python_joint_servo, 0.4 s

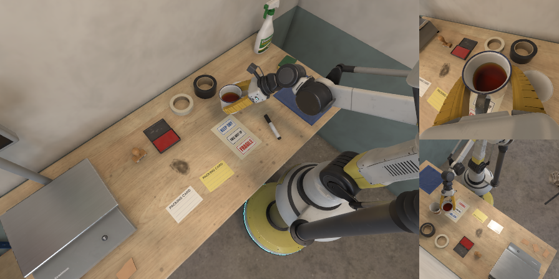R joints 4 -10 123 32 56 132, 507 78 166, 59 40 -71, 55 -83 -1, 79. Torso joints 70. Camera 168 476 842, 34 -30 -89, -66 -75 0
arm.servo_j([0.076, -0.175, 2.142, 0.556, 0.982, 2.308])
arm.gripper.move(0.079)
torso.move(0.070)

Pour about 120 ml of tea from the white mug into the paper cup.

arm.servo_j([0.246, -0.186, 2.003, 0.465, 1.160, 2.243])
arm.gripper.move(0.069)
